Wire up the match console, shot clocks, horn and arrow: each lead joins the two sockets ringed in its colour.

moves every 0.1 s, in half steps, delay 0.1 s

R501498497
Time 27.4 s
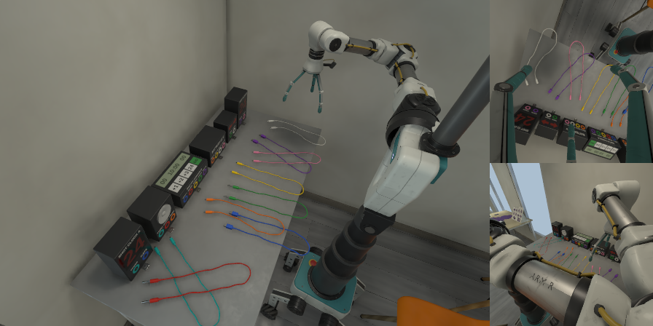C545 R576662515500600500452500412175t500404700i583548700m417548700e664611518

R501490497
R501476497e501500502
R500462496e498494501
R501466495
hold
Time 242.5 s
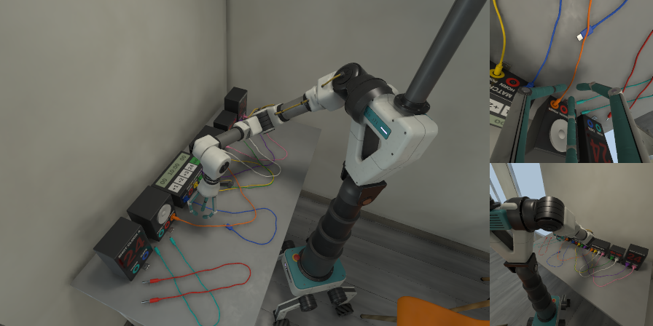C545 R463724395475597492480487403024t500482700i516509700m484509700e526667471

B533549500
B536552500
B538554499
B538555499
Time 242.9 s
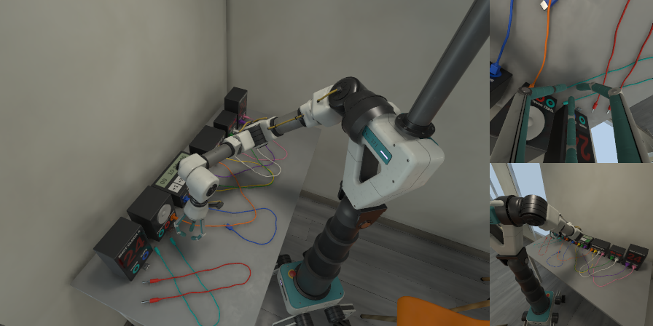C545 R454724370475597493480488403024t500482700i516509700m484509700e516667446

B538555500
B537553500
B535550500
B531545500
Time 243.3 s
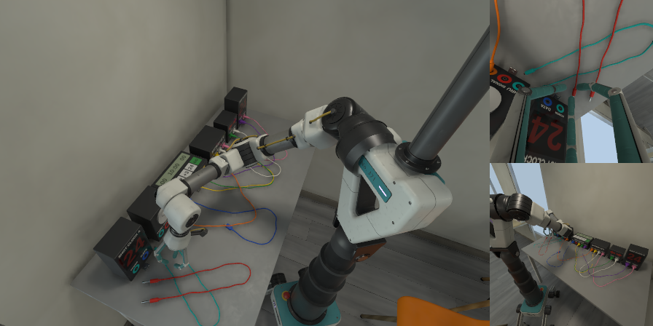C545 R443724343475597493480488403024t500482700i516509700m484509700e506667421

B527540500
B522533499
B517525499
B511516500
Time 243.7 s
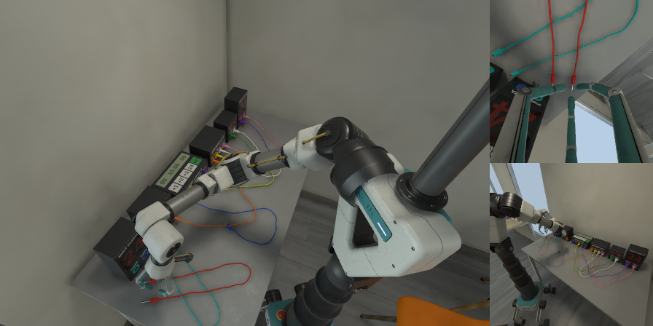C545 R435724325475597493479488403024t500482700i516509700m484509700e500667406

B505507500
hold
hold
hold
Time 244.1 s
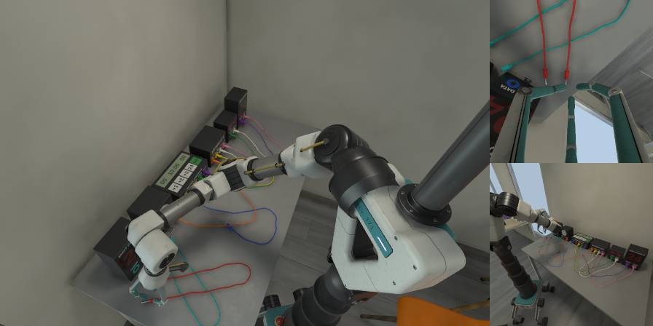C545 R434724323475597493479488403024t500482700i516509700m484509700e499667404

hold
hold
hold
hold
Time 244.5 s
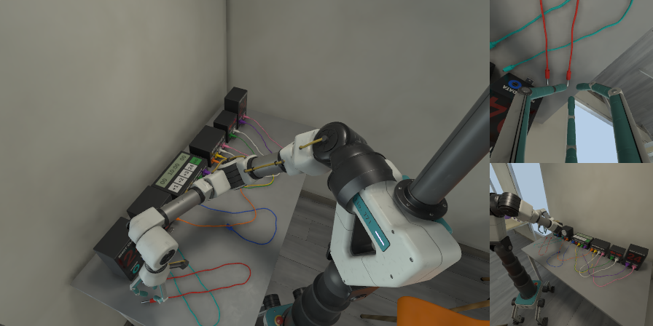C545 R434724323475597493479487403024t500482700i516509700m484509700e499667403

hold
hold
R499504510500512500500
R496508524500524500500
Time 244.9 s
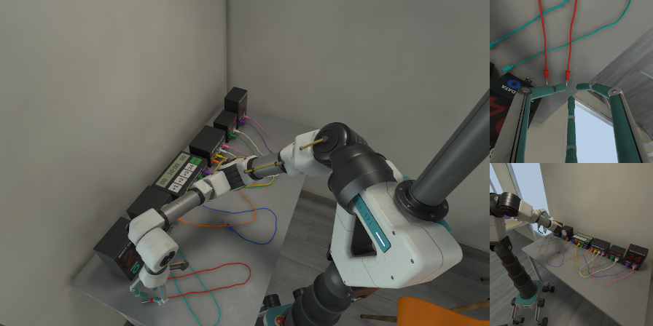C545 R434724323475597493479487403024t500482700i516509700m484509700e499667403

R493514535503534501500
R490516538503538501500
R489516539503540501500
R489516539502540499500
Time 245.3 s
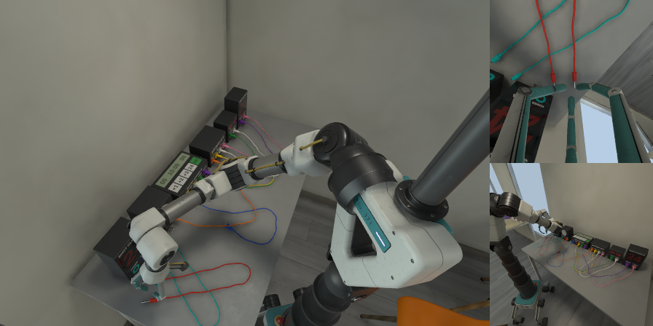C545 R432727329474597499460488409024t500482700i516509700m484509700e501669404

R490516541503540501500
R490516538503540501500e522526487
R488514538501540502500e537546469
R489516537501540502500e547558453
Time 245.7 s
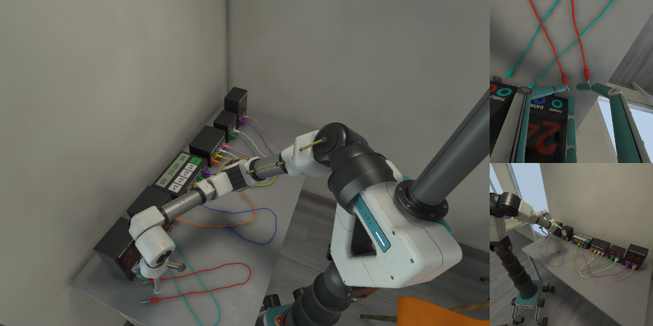C545 R430730337475597506438489422024t500482700i516509700m484509700e504673401

R490516538503538501500e543554451
R493514535503532501500e534542456
R496508521502520499500e520524472
R499502510
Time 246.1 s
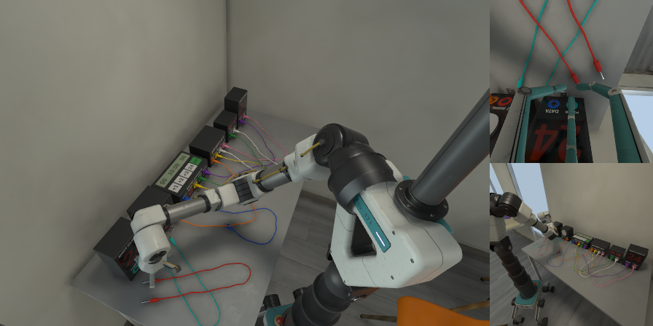C545 R428733344478597512423490438024t500482700i516509700m484509700e511681394

R501498502
hold
R503496498501500502500
hold
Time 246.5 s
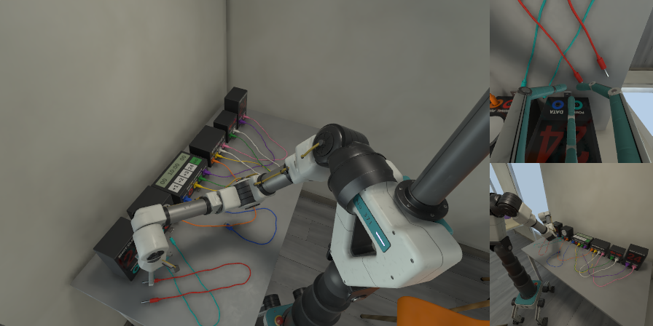C545 R428734345478597513421490439024t500482700i516509700m484509700e511681393

hold
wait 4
R501496497
hold
hold
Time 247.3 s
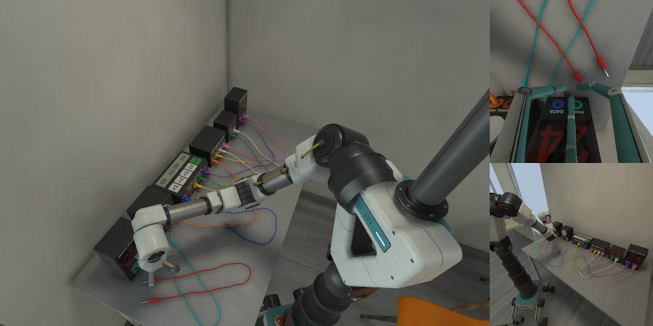C545 R428733345478597513421490439024t500482700i516509700m484509700e511681393

R503498498
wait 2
R507512496493502492500
R510528494485502483500
R512542493480502475500
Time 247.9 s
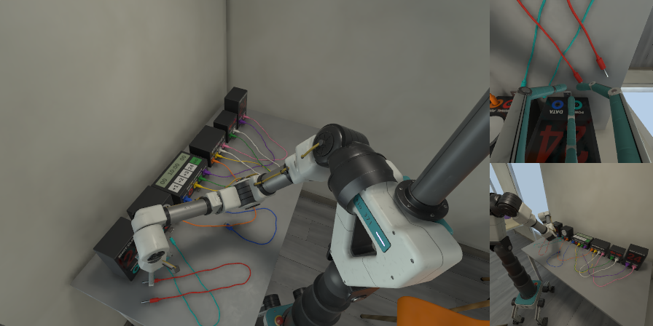C545 R428735345480597511421490440024t500482700i516509700m484509700e511682393

R513546495480502475500
R510544497484500481500
R508542498492500491500
R505534497
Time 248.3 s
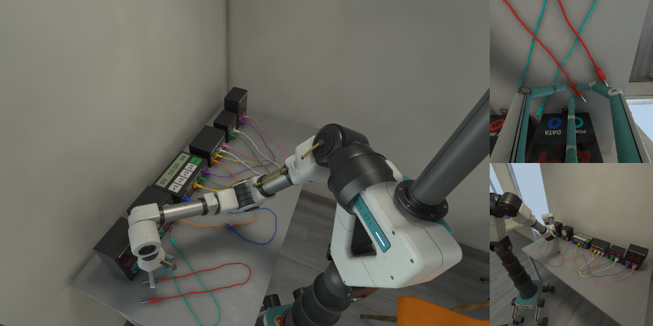C545 R431743343494600500419495441024t500482700i516509700m484509700e511682391

R503524498
hold
hold
R503498498
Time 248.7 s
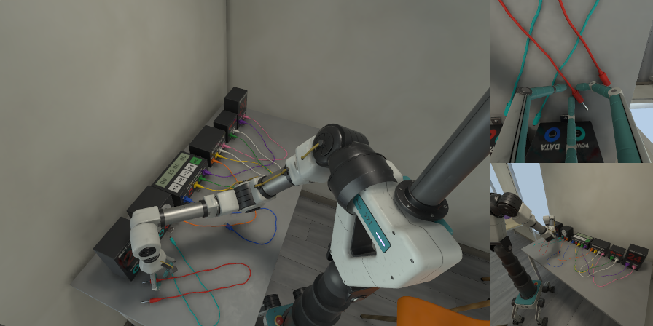C545 R431748343495600500419495441024t500482700i516509700m484509700e512682390

Rt500503500i497498500m503498500
Rt500505500i495497500m505497500
R502500499t500505500i495497500m505497500
Rt500505500i495497500m505497500
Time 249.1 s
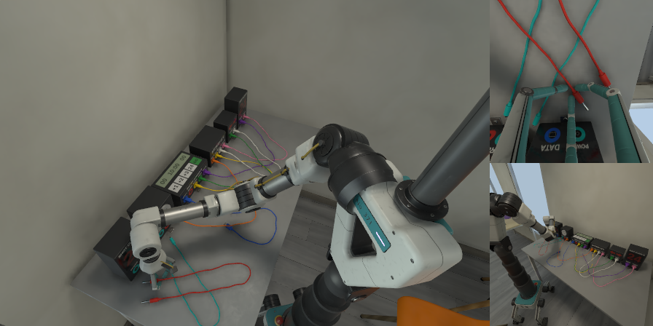C545 R431748343495600500419495441014t500486700i512507700m488507700e512683390

Rt500505500i499499500m501500500
Rt500505500i499500499
Rt500505500
Rt500506500
